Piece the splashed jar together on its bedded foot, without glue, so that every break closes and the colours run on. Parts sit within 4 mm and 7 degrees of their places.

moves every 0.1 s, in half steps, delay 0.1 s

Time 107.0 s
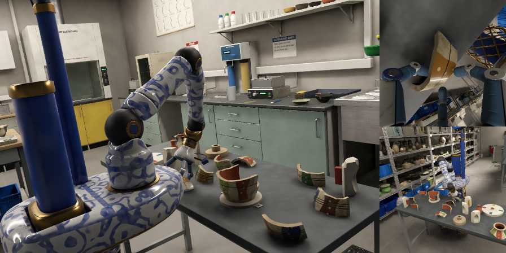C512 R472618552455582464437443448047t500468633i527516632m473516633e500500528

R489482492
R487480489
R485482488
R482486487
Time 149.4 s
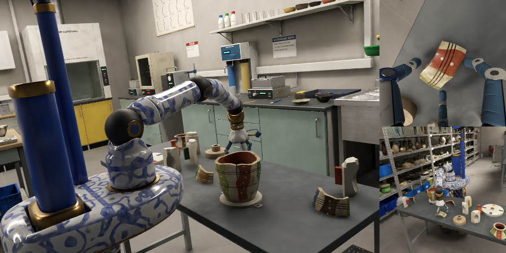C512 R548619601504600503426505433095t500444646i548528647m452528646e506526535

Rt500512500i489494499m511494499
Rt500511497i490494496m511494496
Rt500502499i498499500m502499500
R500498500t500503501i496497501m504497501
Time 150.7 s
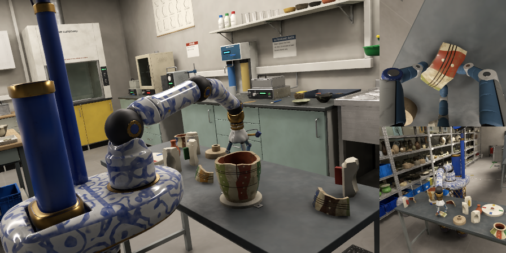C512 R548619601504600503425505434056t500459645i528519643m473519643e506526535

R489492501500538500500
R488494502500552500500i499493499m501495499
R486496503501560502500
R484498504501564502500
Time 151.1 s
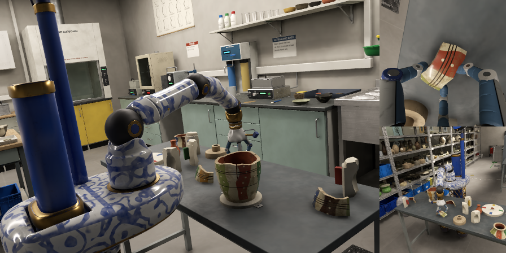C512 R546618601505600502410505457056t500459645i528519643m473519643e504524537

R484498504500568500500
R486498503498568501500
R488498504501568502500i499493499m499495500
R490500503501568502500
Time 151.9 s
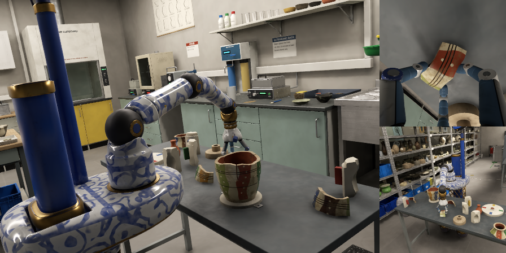C512 R541618603504600498415504553056t500459645i529518643m473518643e498523541

R494500501500568500500
R495500498501566502500
R495500498501564502500
R496502497500560500500e488504511
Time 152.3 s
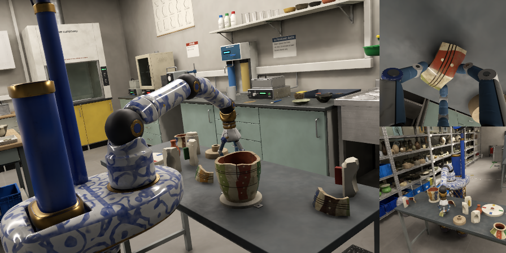C512 R539618603503600497452504587056t500459645i529518643m473518643e496524543

R496504497500546500500
R497506499500534500500i499493499m498495500
R499504498500518500500
hold
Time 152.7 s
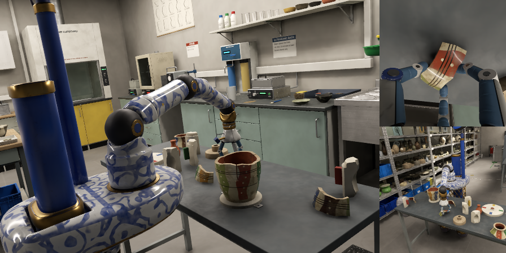C512 R539619603501600496486504599056t500459645i529518644m473518643e494524545

hold
R500502500t500507498i499496499m499497499
Rt500502500i500498500m500499500
R500502500500502500500t500500501i501500501m500500501
Rt500499502i502501502m499501502
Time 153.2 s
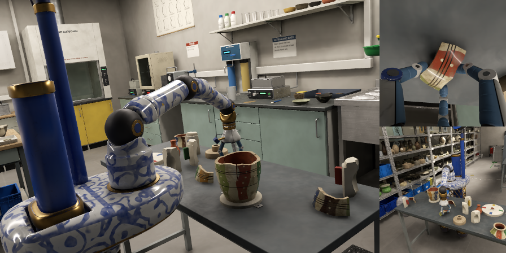C512 R539619603501600496488504599057t500458645i528518643m472519643e494525545

Rt500498502i502501503m498501503
Rt500498501i503501502m497501502
Rt500495500i506503502m493503502
Rt500493500i511505501m488504501
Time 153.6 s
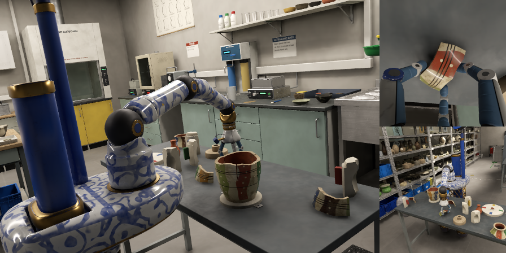C512 R539620603501600496489504599062t500455647i531520646m470521646e494525545

R500500500i511505500m488504500
Rt500496500i508504500m491503500
Ri505502500m495502500
Ri503501500
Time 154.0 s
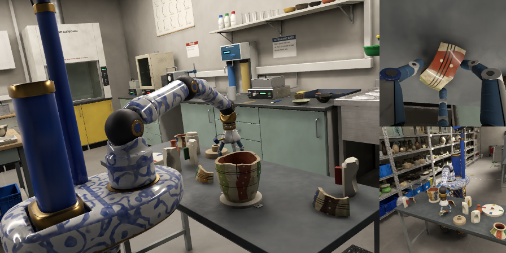C512 R539620603501600496489504599083t500449647i542525647m458525647e494525545

Rm498501500
hold
R500496500
R500492500
R499484498
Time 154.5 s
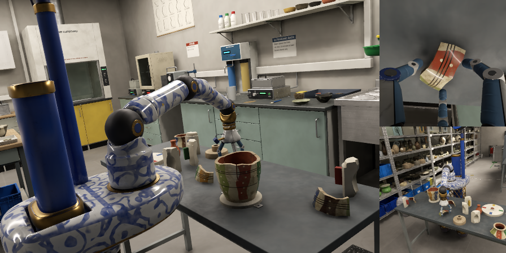C512 R539619603501600496489504599088t500448647i545526647m455526647e494525545

R499472498
R500462500
R500460500
R499462498
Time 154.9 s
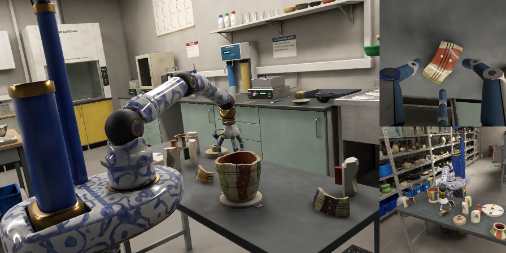C512 R539613603501600496489504599088t500448647i545526647m455526647e493521544

R500476500
hold
hold
hold
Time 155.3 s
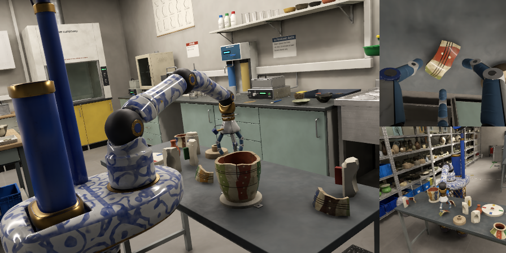C512 R539609603501600496489504599088t500448647i545526647m455526647e493518543

hold
R501496493515498503500t500505500i496497500m504497500
R502492487530496505500t500511496i491495496m509494496
R503486480544496506500t500512494i490494494m510494494
R501486481554496508500t500506498i496498500m504498500
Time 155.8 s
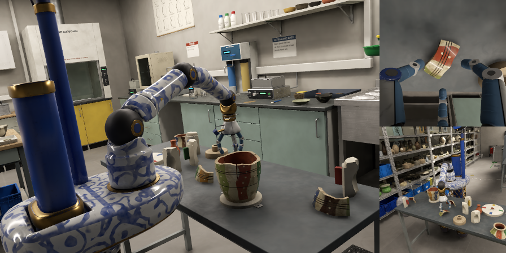C512 R539608602500600507488493599078t500453646i541523646m459523646e494511539

R502486478558496508500t500512497i485491496m515492496
R504488478556496507500t500503497i497498498m503498498
R503494485541496505500t500508497i490494496m510494496
R503500494527498504500t500512495i486492493m515492493
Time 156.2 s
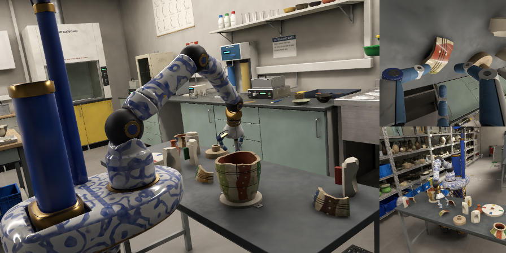C512 R539606599494589545486455588050t500466641i528516642m472516641e507499518

R502504499514498504500t500496500i504503498m496502498
Rt500496501i504503500m496502500
Rt500494500i507504496m493504496
Rt500496499i506503500m494504500
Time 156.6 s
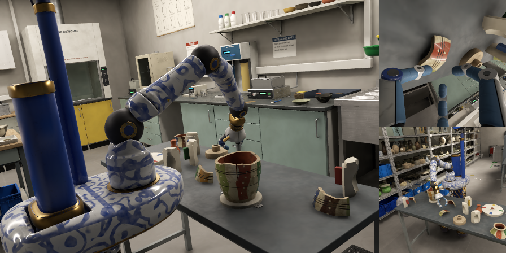C512 R539606598491583555486444582047t500467639i526515639m474515638e513502510

Rt500496500m494503502
Rt500498500
Ri502501501
hold
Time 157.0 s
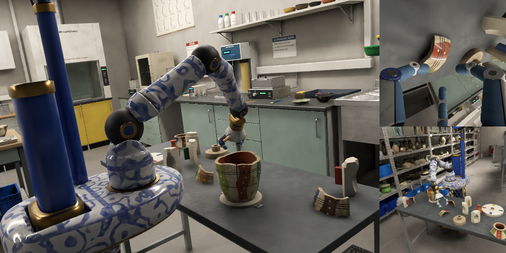C512 R539606598491583555486444582058t500463639i532518638m468518639e514502510

hold
hold
R499516498t500499500
R497534499
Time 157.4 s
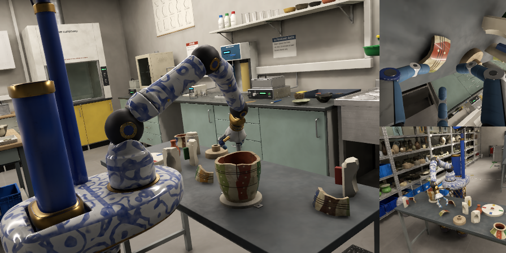C512 R539606598491583555486444582058t500463639i532519639m467518639e514502510

R498544501
R500546500
R499540498
R500532500
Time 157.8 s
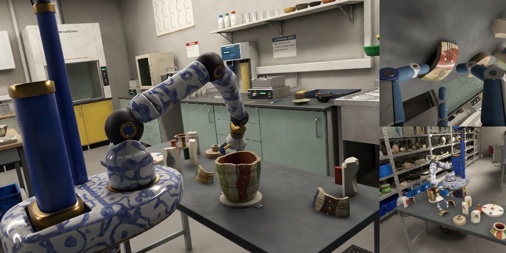C512 R539616598491583555486444582059t500462639i532519639m467518639e516508511

R498518510
R496506518
R496500522
R496498522
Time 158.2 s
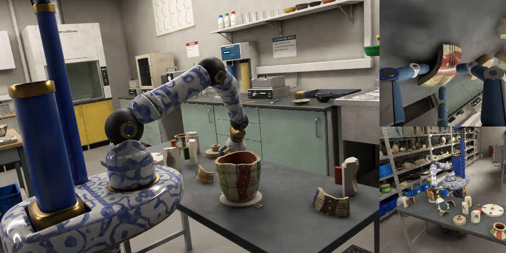C512 R539619600491583555486444582059t500462639i532519639m467518639e517511512

R497490520
R498482513
R498478513
R498478517t500501501
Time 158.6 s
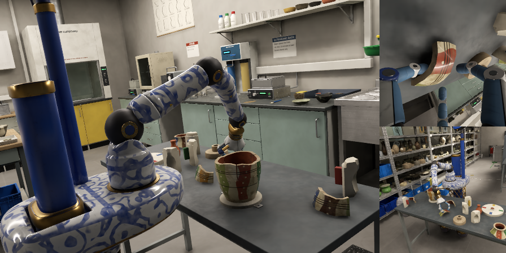C512 R538617604491583555486444582059t500462639i532519639m467518639e515511515

R498482522
R497486520
R498492513
hold
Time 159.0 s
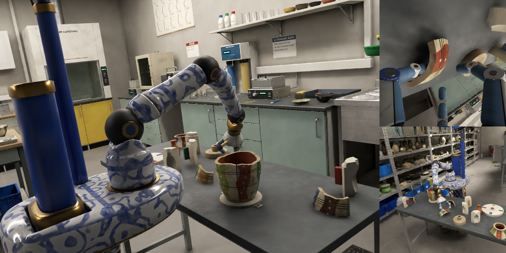C512 R537613608491583555486444582059t500463640i532519639m467518639e513510518

Rt500500499
hold
Rt500502498i497499497m502499497
R499504503498500501500t500501500i493496494m507496493
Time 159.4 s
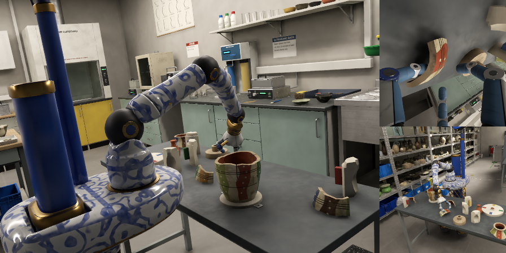C512 R537613609491583555486444582059t500463639i532519639m467518639e513510519

R498506505496500500500i490494495m510495494
R499508507494502501500i491494497m510495497
R501508506494502501500i492495499m508495499
R499510507494502501500i490494499m510494499
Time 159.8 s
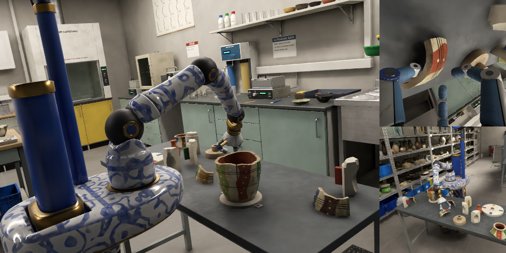C512 R537615610491584553487446583044t500463639i523513633m477514633e512511521

R499508507494502501500i489494500m511494500
R499508507494500501500t500504497i498499499m502499499
R499508507494500501500t500511494i494497494m506497494
R499508507494502501500t500518490i488493487m512493487
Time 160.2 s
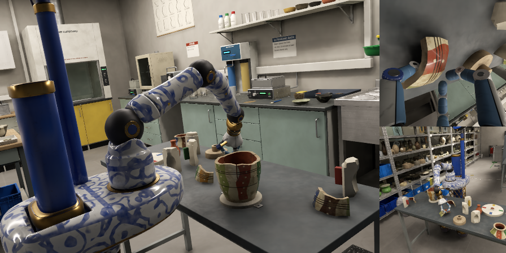C512 R537617611490587548488451586028t500466637i514508632m486508632e510513525

R499508507494502501500t500520489i483491484m517490484
R499508507494502501500t500513493i489494490m511493490
R501506506493502499500t500514492i484492492m516492491
R498502505
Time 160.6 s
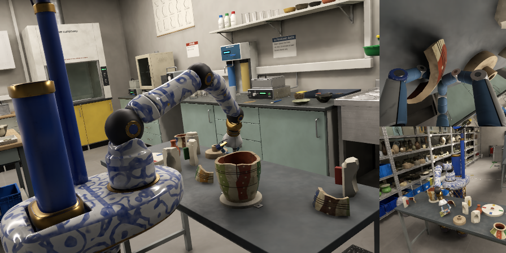C512 R537619613490589544490455589008t500479631i507503625m493503625e508515529

Rt500515491i483491489m518491488
Rt500517489i481489484m520489484
hold
Rt500517489i481490484m519490484
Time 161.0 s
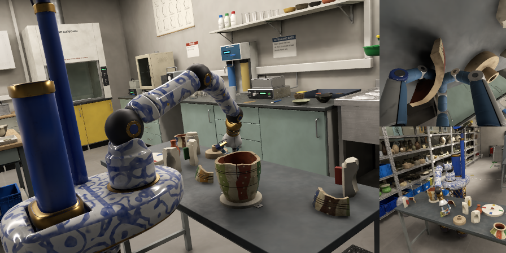C512 R537619613491590543490456589006t500480633i505503630m494503630e507516530

Rt500516490i483491486m517491486
R500496500t500513491i486492488m515492488
R499474498t500511492i488493490m513493490
R499448498500502500500t500510494i489494492m511494492
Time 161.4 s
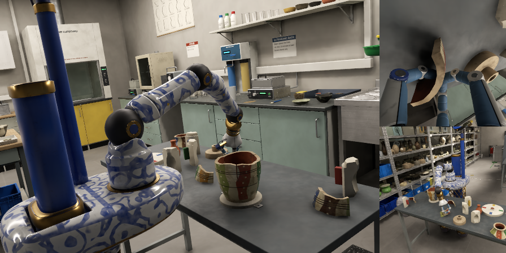C512 R537619613491590543490456589005t500480633i505503631m494503631e507516530

R499420494500516500500t500509494i490495493m510495493
R495404487498534501500i491495493m509495493
R490410451498554501500t500508495i492495494e432390482
R486430417496568500500m509496494e415384472
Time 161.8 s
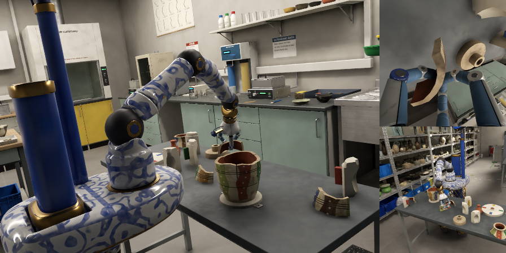C512 R536601611498590544506456590006t500480633i505503631m494503632e501503528

R485448395496578500500e406398475
R486460388496584502500
R485468390495586503500
R486472392493588504500
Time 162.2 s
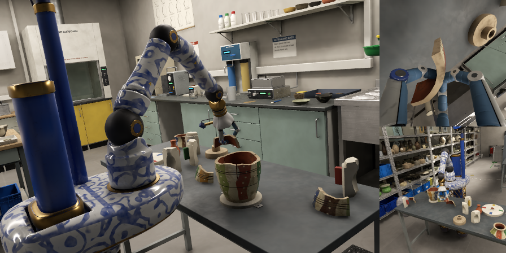C512 R534591588522591536555458572006t500480633i505503631m494503632e482481522

R486474397495590503500
R488474400495590503500
R490474404495590503500
R491476405496590505500
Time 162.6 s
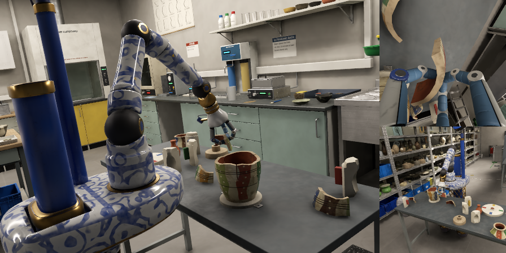C512 R532585565536592515589462524006t500480633i505503631m494503632e459474524

R491476405496590505500
R493476404496590505500
R493476404497590504500e457528534
R492476403497590504500
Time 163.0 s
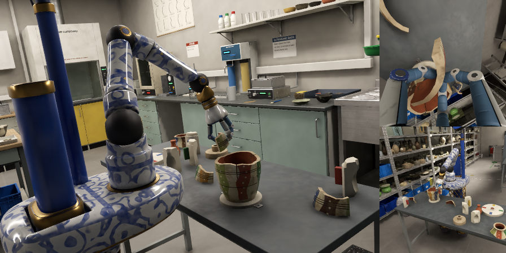C512 R529580544533594490587465464006t500480633i505503631m494503632e445476528

R492474400499590503500
R492474395500590504500
R491472389500590504500
R492472387500588504500
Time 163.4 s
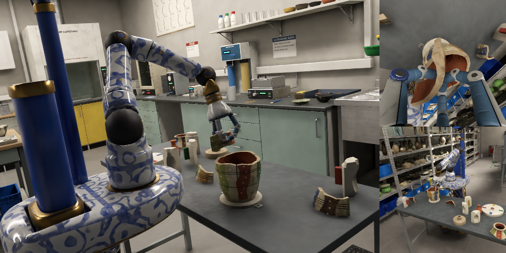C512 R527576525520595475554468422006t500480633i505503631m494503632e442480533

R493472384501586502500
R492478382501580502500
R491492389501570502500
R492510407501558502500
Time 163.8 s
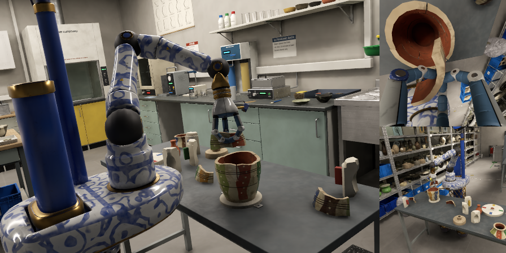C512 R525570501501596471498471404006t500480633i505503631m494503632e450481534

R498532449498538501500
R502544487498518501500
R502532504
hold
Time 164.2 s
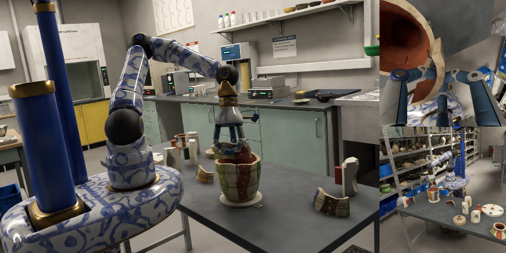C512 R524577489491596473470471409006t500480633i505503631m494503632e461484536

R500500500
Ri492496494m508496494
hold
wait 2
R501500502500502500500
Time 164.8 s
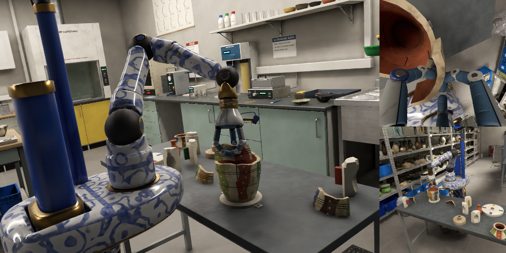C512 R524578489491596473470471409006t500480633i505503631m494503632e462485536

R500504504502504499500
R501506506502506499500
R501506506503506501500
R501506506503506501500
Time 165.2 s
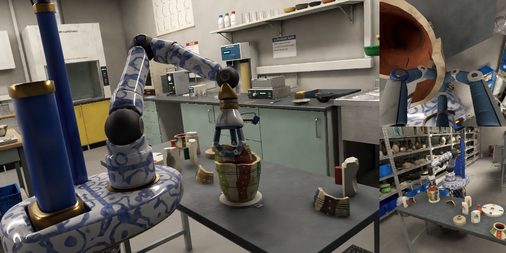C512 R524579490491596473467472410006t500480633i505503631m494503632e462485537

R501506506503506501500
R502506508
R502506508500504500500
R501506506500504500500
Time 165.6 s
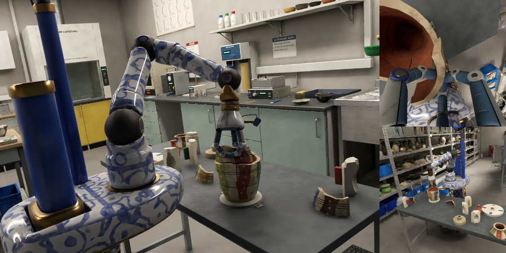C512 R524580492489596475464473411006t500480633i505503631m494503632e464486537

R501506506
R502508504
R501508502
R501506502
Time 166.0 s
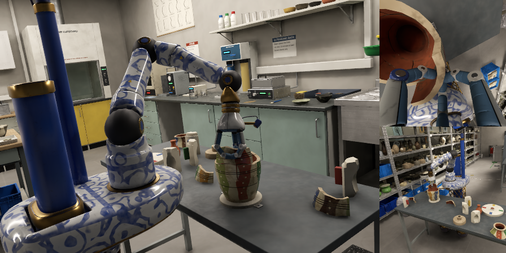C512 R525582493489596475463473411006t500480633i505503631m494503632e464487538

R498504501
R500504500
R500498500i492495494m509495493
R500498500i491495493
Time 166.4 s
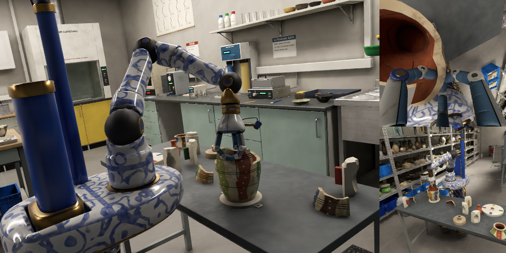C512 R525583493489596475463473411006t500480633i505503632m494503632e465488538

Rt500508495
hold
hold
hold
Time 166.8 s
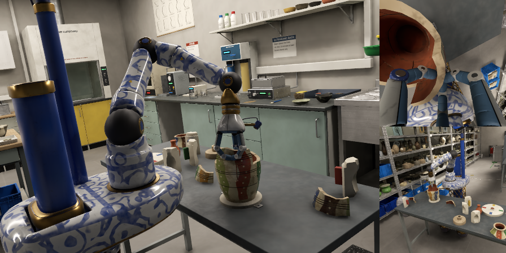C512 R525583493489596475463473411006t500480633i505503631m494503632e465488538

R500498500t500507496i492495494m508495494
Rt500503498i496498497m504498497
Rt500499500i500501500m500501500
Ri501501500m499501500
R500496500t500498500i501501500m499501500
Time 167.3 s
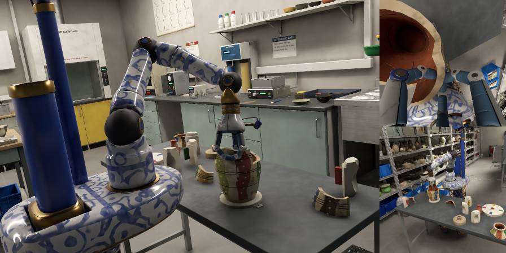C512 R525583493489596475463473411006t500479633i505503632m494503632e465487538

R501490502t500498499i502501499m498501499
R503478505t500496499i503502499m497502499
R505466509t500492500i513507500m488507500
R513448507500504500500t500489502i517510501m484509501
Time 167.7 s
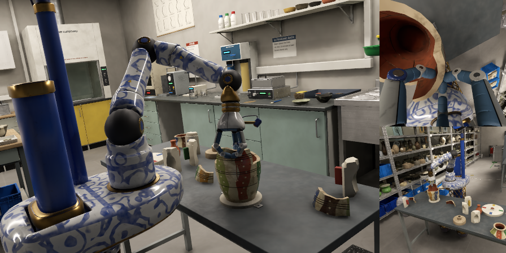C512 R525580494489596475463473411013t500476633i508505631m491505632e464487538

R525442500500508500500t500491503i515509501m485509501
R561470486498518501500t500497501
R597506474497526499500t500502498
R616528468497534499500t500504498
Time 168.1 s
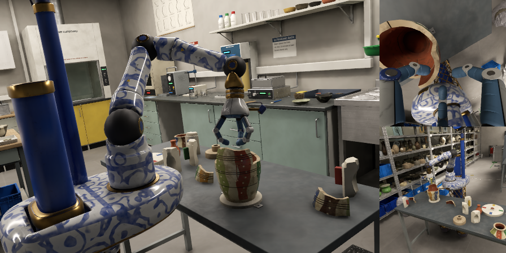C512 R531571494487596476457473414045t500466635i525514632m475514633e467486536

R617536465496538497500
R616540466496538497500
R616542466496540497500
R616544466498540496500
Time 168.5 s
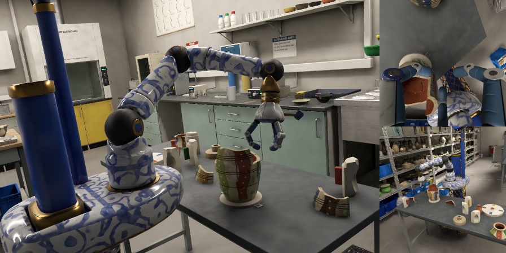C512 R556577487481595477436470429045t500469633i526515632m473515633e495500532

R614546467498540496500
R612552468498538496500
R604560470499536498500
R577576475499530498500
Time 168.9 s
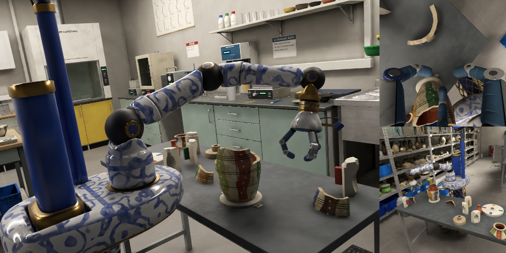C512 R580587480474595480418468452045t500470633i526515632m473515633e518518515

R546590485499524498500
R520582494501514497500
R504566495
R497538499
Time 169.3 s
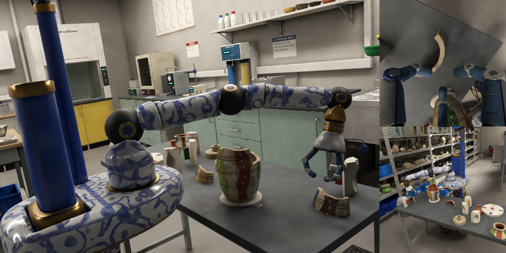C512 R591602477471594483412466467045t500470633i526515632m473515633e529536497

R498514501
hold
hold
hold
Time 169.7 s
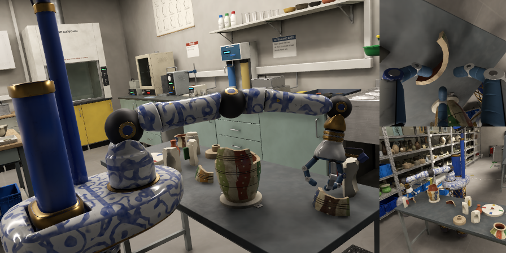C512 R591609476472595484411468467045t500470633i526515632m473515633e529537498

hold
hold
R494512497t500504500i496497501m505497500
R487528493t500509500i491494501m510494500e497514520
R483536493t500512500i490494500m511494500e496514522
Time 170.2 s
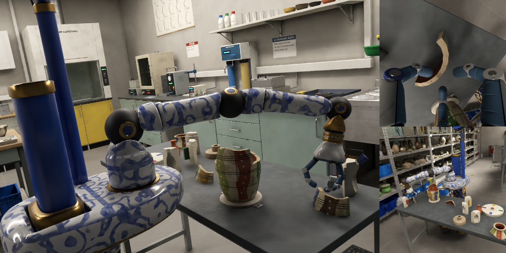C512 R590611476472595484411468467040t500472633i524514633m476514633e529537499

R485536492t500511500i489494500m511494500
R488530495t500509499i490495499m510494499
R494522497t500496499i495497499m505497499
R496512497t500497499i499499499m501499499
